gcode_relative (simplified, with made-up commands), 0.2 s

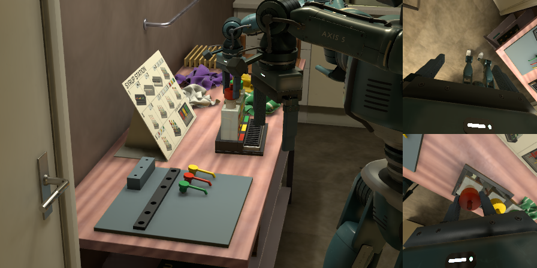R 173 -663 197, 1 0 -100, 25 -97 0, 43. L 436 202 438, 0 0 -100, 0 -100 0, 110. Base. Camera 909 1178 884, -30 -87 -39, -95 33 0

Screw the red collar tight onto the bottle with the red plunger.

T1 G91 G1 X0.4 Y-0.1 Z-6.3 A0.0 B0.0 C0.0 S33.4
